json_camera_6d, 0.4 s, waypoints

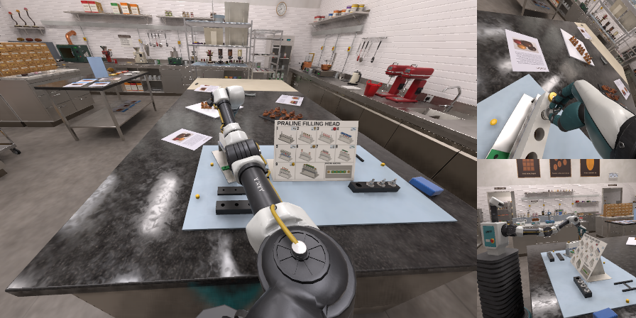R -66 -159 847, -3 81 58, -31 -56 77, 7, tips 14 34 124, 24 55 125, 6 56 125, -10 43 56, -22 42 51. Base. Head -58 34. Camera 563, 3 -81 -58
{"arm": {"position": [-0.066, -0.159, 0.847], "rotation": [-0.950, 0.159, -0.268, -0.310, -0.561, 0.767], "gripper": 0.007, "thumb": [0.014, 0.034, 0.124], "index": [0.024, 0.055, 0.125], "middle": [0.006, 0.056, 0.125], "ring": [-0.010, 0.043, 0.056], "little": [-0.022, 0.042, 0.051]}, "base": [0.000, 0.000, 0.000], "head": [-1.016, 0.599]}

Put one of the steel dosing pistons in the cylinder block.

{"arm": {"position": [-0.067, -0.157, 0.847], "rotation": [-0.950, 0.159, -0.268, -0.311, -0.561, 0.767], "gripper": 0.000, "thumb": [0.015, 0.047, 0.120], "index": [0.022, 0.049, 0.123], "middle": [0.006, 0.049, 0.122], "ring": [-0.010, 0.043, 0.056], "little": [-0.022, 0.042, 0.051]}, "base": [0.000, 0.000, 0.000], "head": [-1.016, 0.599]}
